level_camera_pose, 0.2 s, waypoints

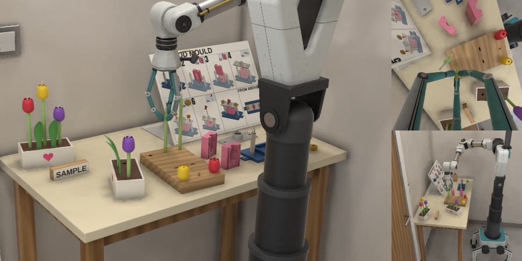R -63 639 1793, 1 100 1, -33 1 -95, 8, tips 0 -11 199, 9 5 200, -9 5 199. Camera 785, 1 36 93, 100 -4 0
R484660698501600501467501405008t500500500i500500500m500500500

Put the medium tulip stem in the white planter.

R484660698501600501467501405000t500509496i488492494m512493494
